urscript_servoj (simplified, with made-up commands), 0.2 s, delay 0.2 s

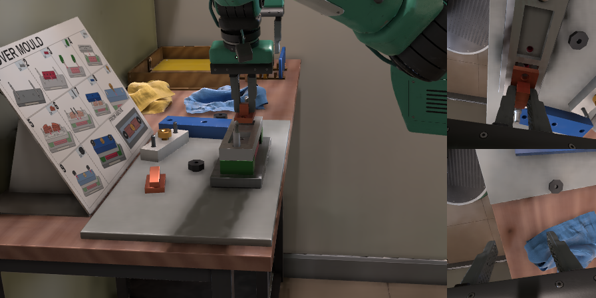R joints 111 39 -100 115 -74 86 -32, 497 -133 1022, 0 0 -100, 96 28 0, 69. L joints -50 136 53 134 105 -55 5, 415 146 972, 5 -19 -98, 96 28 -1, 17. Torso joints 579. Base. Camera -40 1187 1298, 41 -85 -34, -91 -42 -3
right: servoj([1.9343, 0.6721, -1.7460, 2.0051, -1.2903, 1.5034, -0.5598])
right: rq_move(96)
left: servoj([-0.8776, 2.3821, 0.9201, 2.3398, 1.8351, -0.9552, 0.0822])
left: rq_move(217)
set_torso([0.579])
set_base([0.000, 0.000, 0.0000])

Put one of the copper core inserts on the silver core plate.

left: servoj([-0.8935, 2.3888, 0.9025, 2.3426, 1.8017, -0.9345, 0.0984])
left: rq_move(255)
set_base([0.000, 0.000, -0.0003])
